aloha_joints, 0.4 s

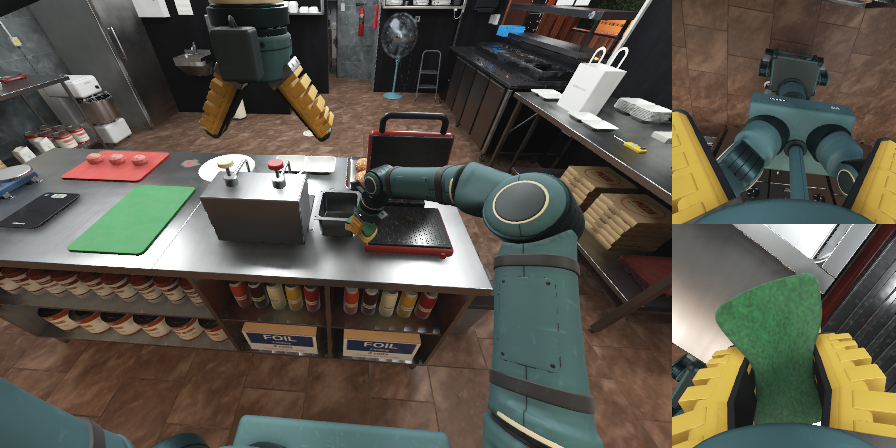R joints 3 54 26 79 -44 50 -6, 669 -38 132, 18 17 -97, 70 -72 0, 36. L joints -32 4 5 82 -17 105 34, 379 104 546, 0 0 -100, 0 -100 0, 87. Torso joints 171. Camera 92 6 673, 73 5 -68, 7 -100 0
[-0.551, 0.072, 0.089, 1.432, -0.296, 1.841, 0.590, 1.00, 0.059, 0.935, 0.445, 1.382, -0.765, 0.880, -0.104, 0.41, 0.171]

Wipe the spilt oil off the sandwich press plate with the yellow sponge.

[-0.551, 0.074, 0.089, 1.427, -0.296, 1.844, 0.589, 1.00, 0.097, 0.942, 0.385, 1.269, -0.751, 0.905, 0.073, 0.35, 0.170]
